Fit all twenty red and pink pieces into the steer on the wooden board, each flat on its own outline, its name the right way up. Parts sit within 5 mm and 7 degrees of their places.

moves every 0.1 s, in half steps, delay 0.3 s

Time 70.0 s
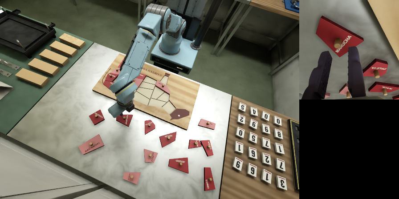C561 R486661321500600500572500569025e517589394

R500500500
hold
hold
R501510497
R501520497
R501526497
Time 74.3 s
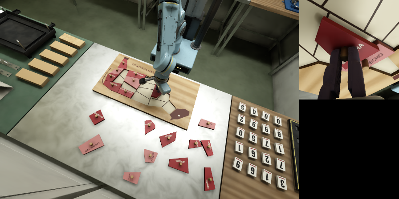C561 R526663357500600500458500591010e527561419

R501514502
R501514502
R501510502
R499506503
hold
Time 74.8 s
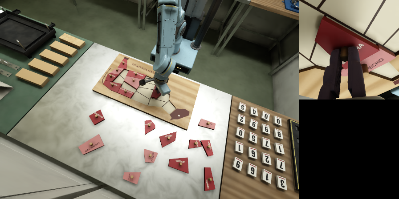C561 R527667358500600500457500590010e527562418

R500502500
hold
hold
R500502500500500500510
hold
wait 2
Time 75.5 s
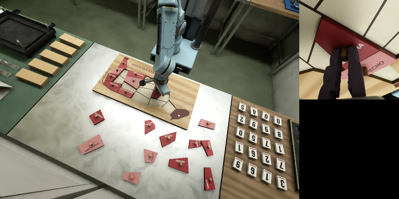C561 R527668358500600500457500590010e527562417

hold
hold
R498476501
R499454503
R508450498
R520458486500500500505
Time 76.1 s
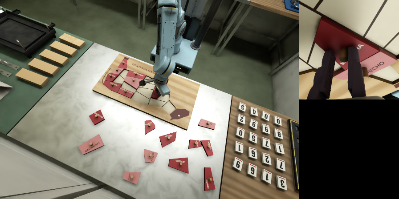C561 R527668358500600500457499590020e527562417

R539470471
R560482459
R581488443
R596488434
R604492430
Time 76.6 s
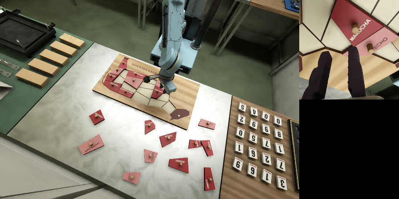C561 R533657354500600500457500590025e530559421

R604494430
R604500430
R604506427
R604514427
R604520430
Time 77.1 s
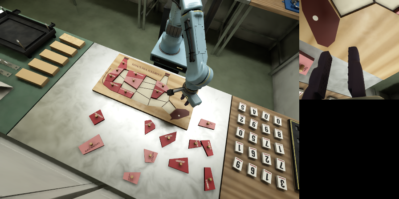C561 R560654335499600500457500590025e541565407

R588526440
R570530452
R546532466
R528530479
R512518492
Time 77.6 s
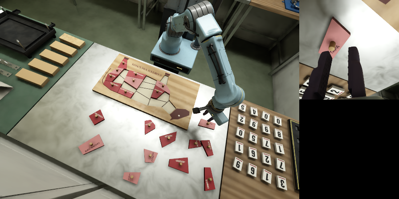C561 R586659317499600500457499590025e557581390

R504506498
hold
hold
R501510502499500498500
R503522505501500497500
R504528503
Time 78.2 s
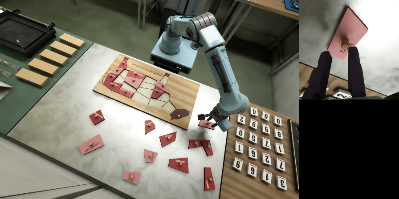C561 R592664313499600500457500590025e562588384

R502526499
R501520497
R501512497500500500474
hold
hold
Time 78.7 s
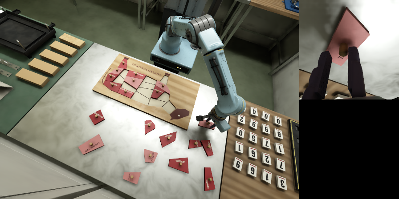C561 R592669314501600500457500590025e562590383

R500500500
hold
hold
hold
hold
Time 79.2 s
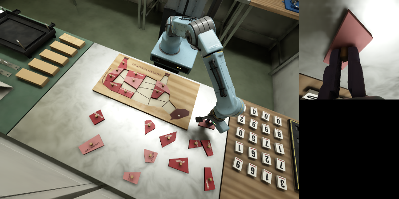C561 R593671313501600500457500590010e562591383

R500476500
R498454501
R492444506
R479448513500498500500
R458454528
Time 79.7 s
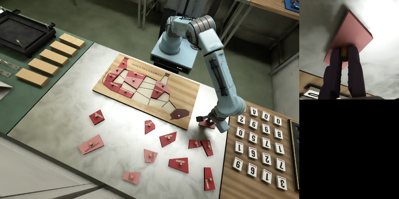C561 R593668313501600500457500590010e562590383

R437464543500498500500
R415474558500498500500
R401482570500496500500
R393488576
R391492577502496499500
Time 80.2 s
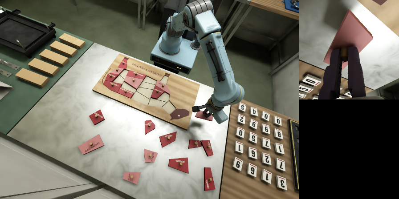C561 R581656321501600500456501590010e556579391

R390496575
R394498574500496500500
R392502575
R390506575501498502500
R392510575501496502500
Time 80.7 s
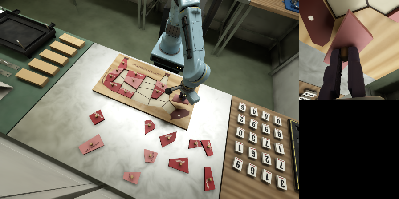C561 R552653342501600500453501588010e539564410

R394512574
R409512564500498500500
R426512553502498499500
R448518535
R470524520500498500500
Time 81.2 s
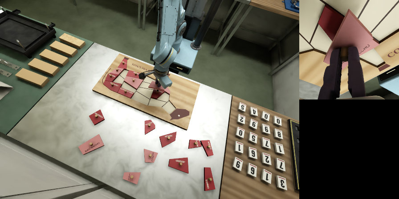C561 R523656362500600500450500587010e528557426

R488530508
R496530504
R500520500
hold
hold
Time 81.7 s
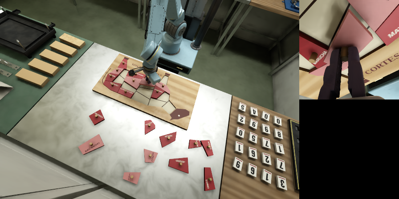C561 R513662369501600500449500586010e522557430

R500500500
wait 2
R499504498500498500500
R499508498500496500500
R499512498
R500514500
R502514504500502500500
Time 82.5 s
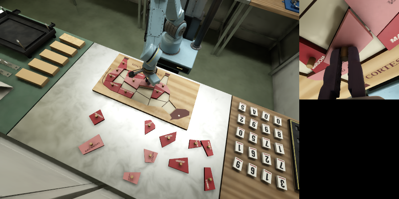C561 R513664369501600500448500585010e521558428

R503514505
R502510504500502500500
R500506500
hold
hold
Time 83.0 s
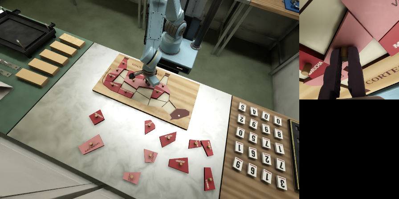C561 R513668370501600500448500585010e520560427

R500502500500500500510
hold
hold
hold
hold
hold
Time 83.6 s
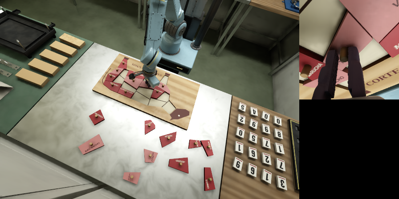C561 R513669369501600500448500586020e520560426

R498476501
R498454501
R501448493498500501500
R506458477498500501506
R514470453499500503500e517502480
R523484430499500503500e514514457
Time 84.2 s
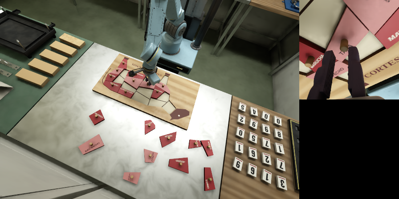C561 R513662370501600500448500586020e521558429

R532488403498500505500
R535488386496500506500
R539490377496500506500
R539494377496500506500
R538500380496500506500
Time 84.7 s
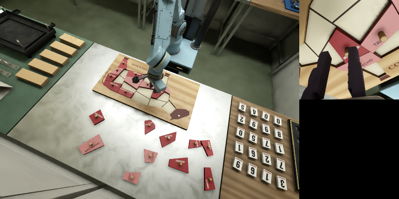C561 R518655351497600498448500586026e525560422

R538504380496500506500
R536512385496500504500
R535518391496498504500
R528526401496498506500
R526530413
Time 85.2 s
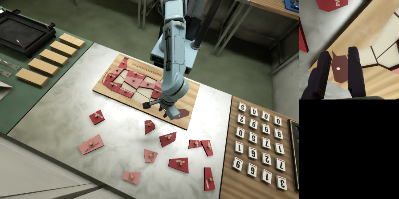C561 R529655317492600496449500586026e532575399

R520532436497500504500
R512532461
R505522479
R500510491
hold
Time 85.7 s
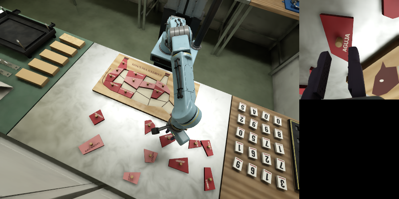C561 R537662295489599493448500586026e542599380

hold
R502504504498500501500
R506506508
R504510504
R500516500
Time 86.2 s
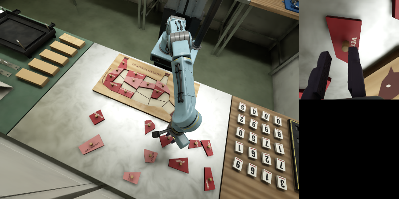C561 R537664293488599493448500586026e543603377

R497524499
R499524498
R500520496
R503512496500500500474
hold
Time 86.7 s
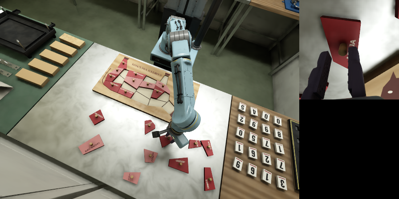C561 R537668294488599492448500586026e542603378

R500502500
hold
hold
hold
hold
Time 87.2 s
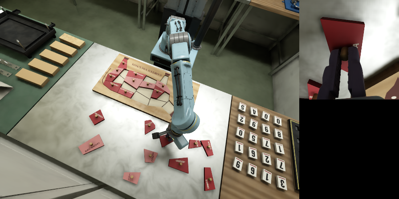C561 R538671293488599492448500586011e543604377

hold
R500478500
R498454501
R498442510500504500500
R496446522500508500500
R488452544500514500500
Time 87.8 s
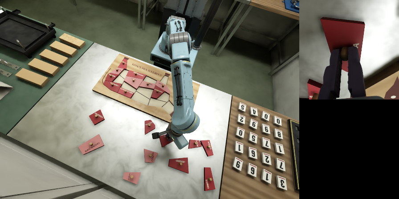C561 R538669293488599493448500586010e543604377

R481462565500522500500
R478476585500528500500
R477486597500532500500
R473494606502534499500
R470504614502538499500
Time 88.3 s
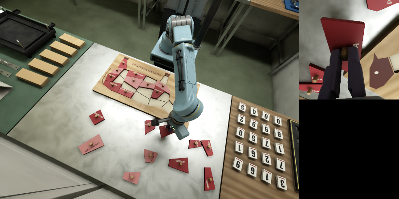C561 R535656303487599493458501591010e541589386

R473510603502534499500
R480514589500528500500
R483520564500522500500
R490522538502514499500
R496528518
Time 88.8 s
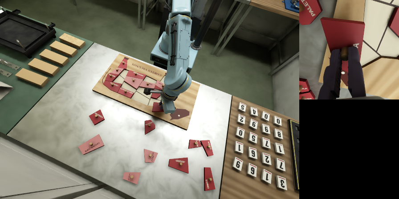C561 R528655331486599498489501599010e537568405

R498530505
R498522501
R500510500
hold
hold
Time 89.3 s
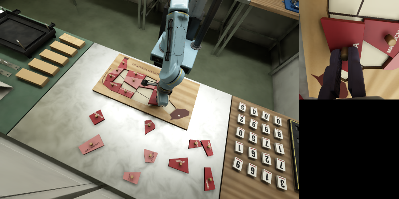C561 R525662341486599500501500600010e536566408

hold
R500504500
R499508503
R499512503
R501514502
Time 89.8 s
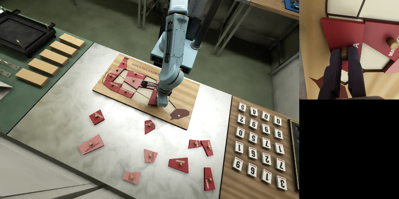C561 R525663341486599500500500600010e536566407

R503514501
R504512500
R504510498
R502506499
R500502500
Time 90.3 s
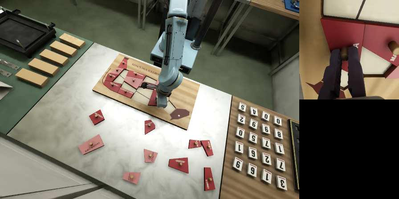C561 R525667342486599500500500600010e536567406

hold
hold
R500504500500500500510
hold
hold
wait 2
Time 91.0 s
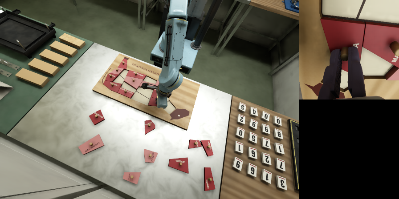C561 R526668341486599500501500600012e536568406

hold
R501476502
R501454502
R497448495499508498500
R492460479501518497505
R487474457500532496500
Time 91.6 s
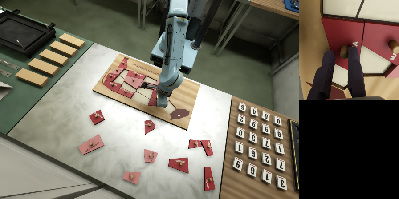C561 R526665342486599500500500600020e536567406

R486486436499546494500
R481498418497560490500
R476504404495572489500
R476518409495570489500
R481528418496560491500
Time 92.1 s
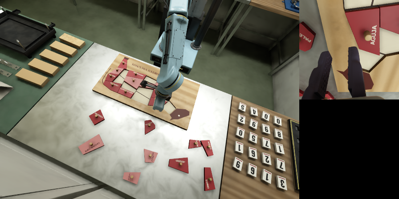C561 R523656331491600503530500596025e536569404

R486532442496542496500
R492530466496526497500
R496520484497512499500
R496510493497504499500
hold
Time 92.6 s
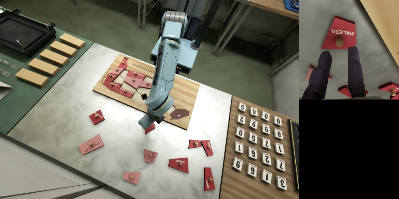C561 R518662310499600501575500567025e534589387

R500500500500500500500
hold
hold
R497508504
R496518504
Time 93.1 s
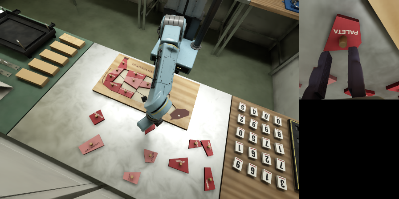C561 R518664308500600500577500564025e533592385

R496524502
R497526499
R499520498
R499512498500500500475
R499504498
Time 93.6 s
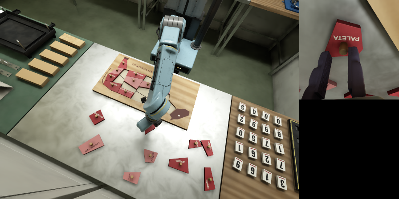C561 R517668309500600500577500564025e533593385

hold
hold
hold
hold
R500500500
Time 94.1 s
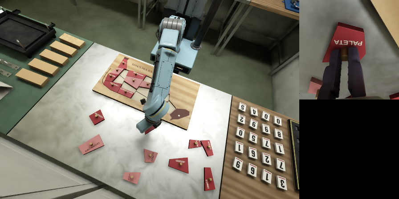C561 R517671308500600500577500564010e532594384

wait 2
R500478500
R501454502
R504442509500506500500
R510448520500512500500
R521454537500522500500
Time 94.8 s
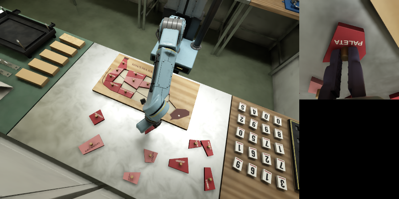C561 R517669308500600500577500564010e532594385

R531462556502532499500
R541474578502544499500
R549488592500552500500
R554498598501556502500
R552506595503556501500
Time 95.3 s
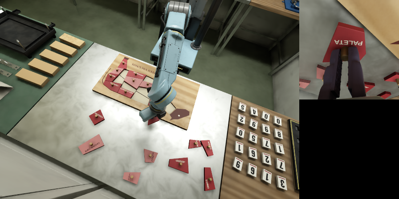C561 R521655317500600500587500550010e536580393

R547512584502550499500
R536512567500538500500
R525520546502526499500
R514524529502516499500
R506530513500508500500
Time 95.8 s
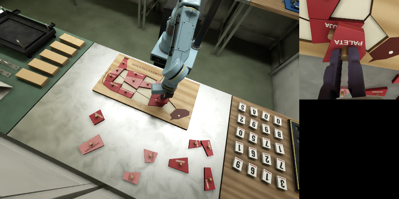C561 R535655342500600500600500502010e547562410

R502528504
R500520500
hold
hold
hold
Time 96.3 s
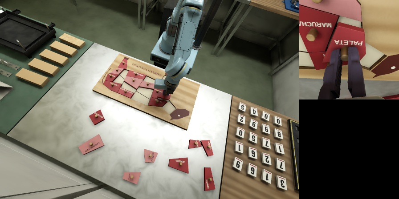C561 R538662349500600500599500487010e550560412

R500504500
R501508502
R501512502
R500514500
R500516500
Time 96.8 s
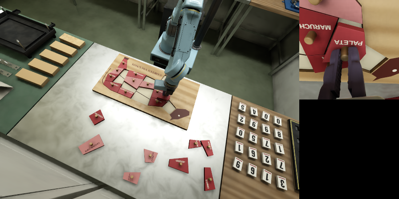C561 R538664349500600500599500488010e550561411

R500516500
R499514498
R499506498
hold
hold
